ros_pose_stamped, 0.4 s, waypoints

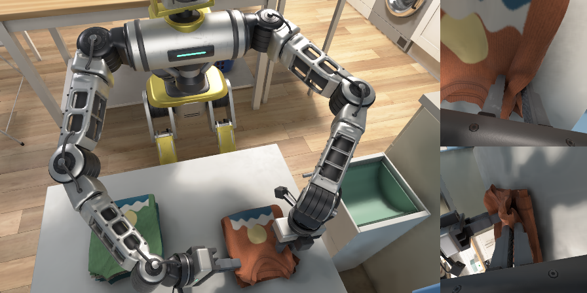R 555 4 744, 0 88 -47, 0 -47 -88, 4. L 539 146 724, 7 -14 -99, 1 99 -14, 24. Base. Camera 727 -79 1439, -60 15 -79, 24 97 1
right_pose: {position: {x: 0.5553, y: 0.0039, z: 0.7443}, orientation: {x: -0.857, y: -0.001, z: -0.001, w: 0.515}}
right_gripper: {position: 0.0041}
left_pose: {position: {x: 0.5387, y: 0.1456, z: 0.7244}, orientation: {x: 0.001, y: 0.997, z: -0.071, w: 0.035}}
left_gripper: {position: 0.0240}
base: {forward: 0.0000, left: 0.0000, turn_left: 0.000}

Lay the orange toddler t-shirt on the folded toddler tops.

right_pose: {position: {x: 0.5555, y: 0.0039, z: 0.7443}, orientation: {x: -0.857, y: 0.000, z: -0.001, w: 0.515}}
right_gripper: {position: 0.0063}
left_pose: {position: {x: 0.5385, y: 0.1388, z: 0.7229}, orientation: {x: 0.002, y: 0.997, z: -0.072, w: 0.036}}
left_gripper: {position: 0.0115}
base: {forward: -0.0001, left: 0.0000, turn_left: 0.000}
